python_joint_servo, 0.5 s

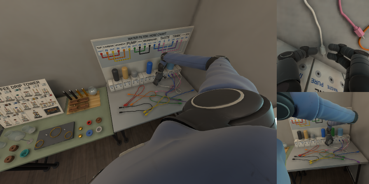R joints 43 68 -61 77 -70 -13 -12, 663 -712 32, 3 0 -100, -25 97 -1, 26, tips 0 -25 159, 15 24 160, -15 23 160. Torso joints 875. Base. Head -34 52. Camera 117 -53 904, 51 -35 -79, -57 -82 0
arm.servo_j([0.750, 1.182, -1.060, 1.353, -1.215, -0.226, -0.203])
arm.gripper.move(0.026)
arm.move_thumb(0.000, -0.025, 0.159)
arm.move_index(0.015, 0.024, 0.160)
arm.move_middle(-0.015, 0.023, 0.160)
torso.move(0.875)
base.move(0.000, 0.000, 0.000)
head.move(-0.601, 0.901)

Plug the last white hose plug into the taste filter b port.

arm.servo_j([0.745, 1.172, -1.065, 1.335, -1.204, -0.224, -0.228])
arm.gripper.move(0.027)
arm.move_thumb(0.000, -0.026, 0.159)
